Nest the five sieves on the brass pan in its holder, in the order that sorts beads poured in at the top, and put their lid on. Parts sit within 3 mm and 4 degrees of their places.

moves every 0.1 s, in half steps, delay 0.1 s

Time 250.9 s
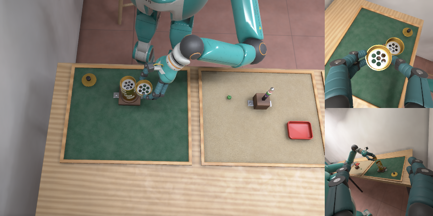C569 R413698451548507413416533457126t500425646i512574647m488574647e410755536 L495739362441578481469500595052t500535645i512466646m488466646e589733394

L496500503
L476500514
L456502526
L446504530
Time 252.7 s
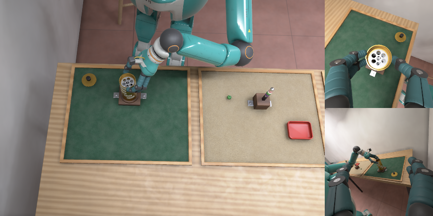C569 R413698451548507413416533457126t500425646i512574647m488574647e410755536 L480743370441578481469500595053t500536645i512465647m488466647e579735392

L498486500498502498500t500503500i500496500m500496500
L494476501493504497500t500503500e486488492
L475470509491506497500m500497500
L454468516491508496500
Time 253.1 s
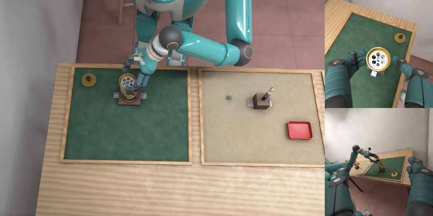C569 R413698451548507413416533457126t500425646i512574647m488574647e410755536 L479739370442579480471503596059t500539645i512462647m488463647e577733391

L429482525491508494500
L410502532489510494500
L404522533489510496500e418496507
L406534533489508496500e421504514
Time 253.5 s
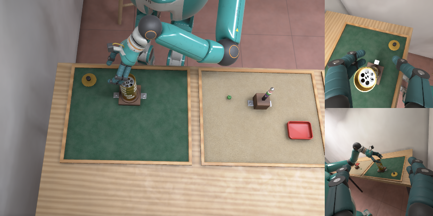C569 R413698451548507413416533457126t500425646i512574647m488574647e410755536 L463737376443579478478511597061t500540645i512462647m488461647e564728389

L410544532489508496500e426506519
L416550529489510496500e435508522
L425552526487510498500
L441550523487508498500
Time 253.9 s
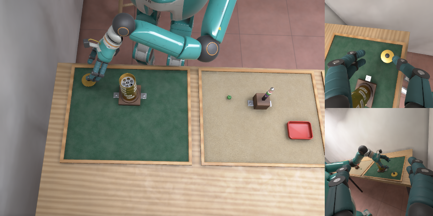C569 R413698451548507413416533457126t500425646i512574647m488574647e410755536 L443747383444579475485520597061t500540645i512462647m488461647e547729393

L460538515491506497500
L473526509494506499500
L487514504
hold
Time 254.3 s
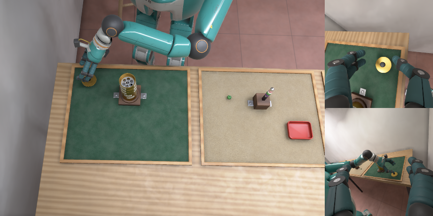C569 R413698451548507413416533457126t500425646i512574647m488574647e410755536 L435755386444578473490526596061t500540645i512462647m488461647e540730396

hold
hold
L506514499t500492500i500508500m500508500
L510528500500500498500t500488500i500512500m500512500
L513534502t500488500i500512500m500512500
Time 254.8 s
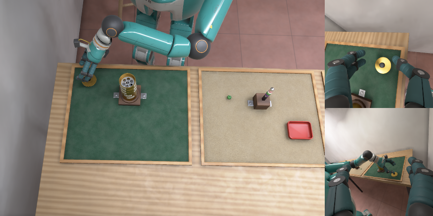C569 R413698451548507413416533457126t500425646i512574647m488574647e410755536 L436756386444578473490526596059t500539645i512462647m488462647e540731396

L510530500t500488500i500512500m500512500
L508530499t500498500i500502500m500502500
L504528499t500494499i500505499m500505499
L500524500t500499500i500501500m500501500
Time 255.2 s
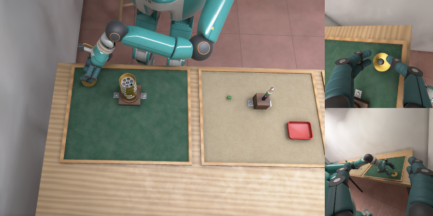C569 R413698451548507413416533457126t500425646i512574647m488574647e410755536 L438763386445579473490526596032t500525645i512476647m488476647e543734397

L500520500t500496499i500504499m500503499
L500518500t500498500i500502500m500502500
L500514500
L500510500t500495499i500503499m500503499e501512506
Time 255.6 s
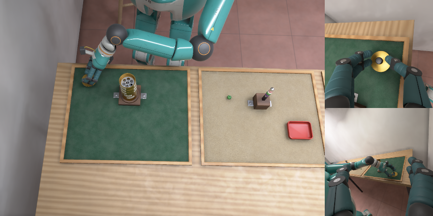C569 R413698451548507413416533457126t500425646i512574647m488574647e410755536 L438768386445579473490526596028t500523645i512478646m488477646e544736398

Lt500500501i500500501m500500501
L500502500t500497500i500503500m500502500
Lt500501500i500500501m500500501
Lt500501500m500501500
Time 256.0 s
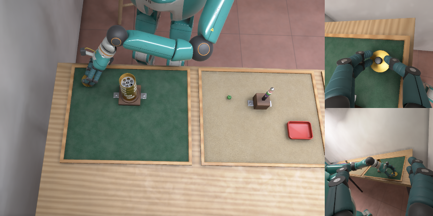C569 R413698451548507413416533457126t500425646i512574647m488574647e410755536 L438769386445579473490526596024t500520645i512480646m488479646e544738399

hold
Lt500497501i500504500m500504500
Li500505500m500505500
Lt500495500i500505500
Lt500494500i500505500m500505500
Lt500494500i500505500m500505500
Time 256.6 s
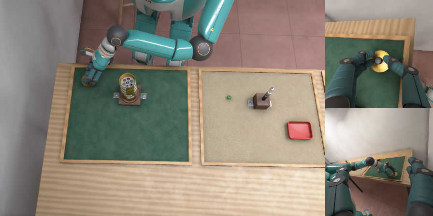C569 R413698451548507413416533457126t500425646i512574647m488574647e410755536 L438769386445579473490526596017t500518646i512483647m488483647e544738399

Lt500495500i500505500m500505500
Lt500500499i500506500m500500499
Lt500501499i500506500m500500499
Li500506499
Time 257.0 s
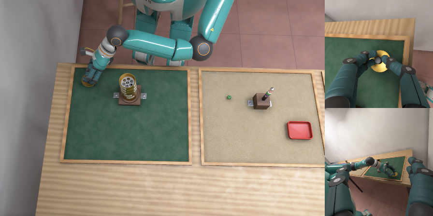C569 R413698451548507413416533457126t500425646i512574647m488574647e410755536 L438769386445579473490526596010t500514646i512489647m488485647e544738399

Lt500499500i500501500
Lt500495499i500502499m500504499
Lt500492497i500503498m500506498
L500498500t500492497i500504498m500507498
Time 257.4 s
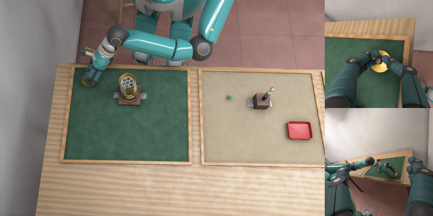C569 R413698451548507413416533457126t500425646i512574647m488574647e410755536 L438769386445579473490526596009t500515646i512493647m488484647e544738399

L500488500m500507498
L500474500m500508498
L502456500
L504440497
